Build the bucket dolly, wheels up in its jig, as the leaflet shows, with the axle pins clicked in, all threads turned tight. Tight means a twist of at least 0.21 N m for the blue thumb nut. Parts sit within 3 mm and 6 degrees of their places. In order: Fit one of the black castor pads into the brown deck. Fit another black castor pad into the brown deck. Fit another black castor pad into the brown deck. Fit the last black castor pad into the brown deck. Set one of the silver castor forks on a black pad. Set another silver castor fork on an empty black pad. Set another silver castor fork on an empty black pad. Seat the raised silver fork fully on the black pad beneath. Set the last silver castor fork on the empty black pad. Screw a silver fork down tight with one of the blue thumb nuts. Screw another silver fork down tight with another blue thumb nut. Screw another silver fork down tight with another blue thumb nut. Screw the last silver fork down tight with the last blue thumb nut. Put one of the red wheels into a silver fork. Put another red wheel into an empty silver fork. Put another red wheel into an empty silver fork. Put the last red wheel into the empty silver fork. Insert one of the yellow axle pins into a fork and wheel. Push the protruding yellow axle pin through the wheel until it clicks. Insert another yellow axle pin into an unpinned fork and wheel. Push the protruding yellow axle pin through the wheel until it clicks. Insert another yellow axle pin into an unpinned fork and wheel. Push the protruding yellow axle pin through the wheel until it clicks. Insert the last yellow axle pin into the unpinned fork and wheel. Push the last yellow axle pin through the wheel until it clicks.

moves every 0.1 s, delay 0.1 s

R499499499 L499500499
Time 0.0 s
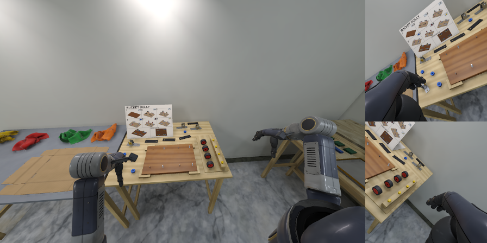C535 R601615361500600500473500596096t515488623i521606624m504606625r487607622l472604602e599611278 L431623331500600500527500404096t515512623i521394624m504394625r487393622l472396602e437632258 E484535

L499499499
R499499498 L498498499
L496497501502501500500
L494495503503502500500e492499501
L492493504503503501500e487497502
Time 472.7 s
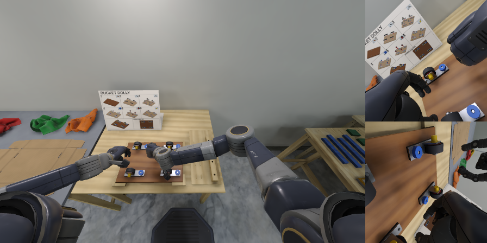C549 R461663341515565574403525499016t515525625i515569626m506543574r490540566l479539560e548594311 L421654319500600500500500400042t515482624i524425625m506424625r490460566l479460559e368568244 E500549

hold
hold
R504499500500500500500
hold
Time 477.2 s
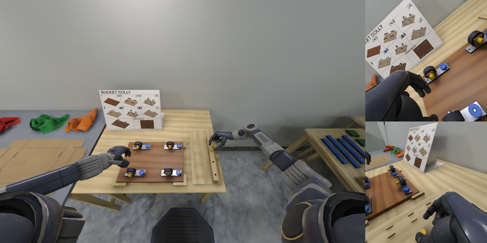C549 R545668348446571455435499576016t515525625i515569626m506543574r490540566l479539560e597606281 L423655319500600500500500400042t515482624i524425625m506424625r490460566l479460559e371568244 E500549

R499514494
R499515495
R500512498
R499507499
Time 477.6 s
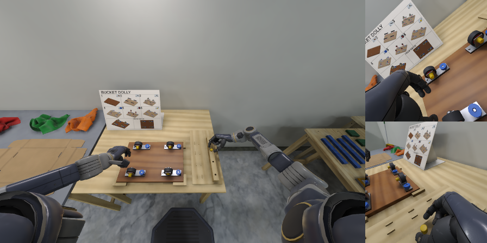C549 R545673347446571454435500576016t515525625i515569626m506543574r490540566l479539560e594608282 L423655319500600500500500400042t515482624i524425625m506424625r490460566l479460559e371568244 E500549

hold
hold
hold
R501500499t500506500i500494500
hold
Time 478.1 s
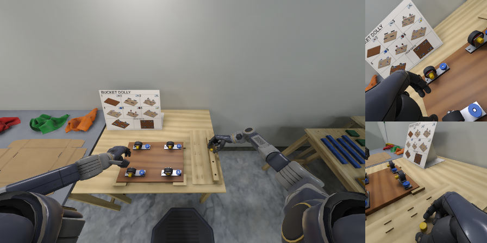C549 R545675347446571455435500576014t515526625i515568626m506543574r490540566l479539560e594608282 L423655319500600500500500400042t515482624i524425625m506424625r490460566l479460559e371568244 E500549

R500500500t499506500i500493500
Rt500505500i501493500
R500500499t500505500i501493500
R501501499t500506500i501493500
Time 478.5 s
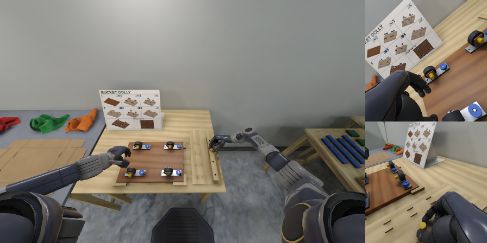C549 R545675347446571455435500576004t516532625i516560626m506543574r490540566l479539560e593608282 L423655319500600500500500400042t515482624i524425625m506424625r490460566l479460559e371568244 E500549

Rt499504498i500495498
Rt499509497i501490496m500500498r500500498l500500498
Rt500514495i502486494m500500497r500500497l501500497
Rm500500497
